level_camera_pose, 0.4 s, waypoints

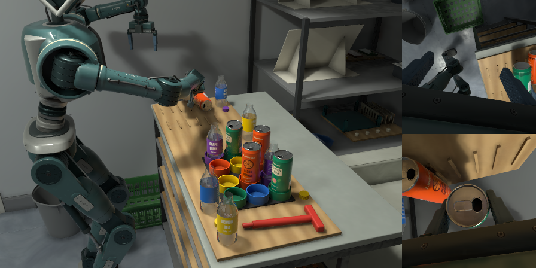R -75 665 1658, -21 62 76, -97 0 -26, 56. L -282 503 1858, -1 100 0, 97 0 -25, 110. Base. Camera 763, -1 46 89, 100 2 0
R481666665479562576403500474056 L430626715499600500597500475110 B500500500

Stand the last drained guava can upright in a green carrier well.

R481647665479562576404500474055 L430607715
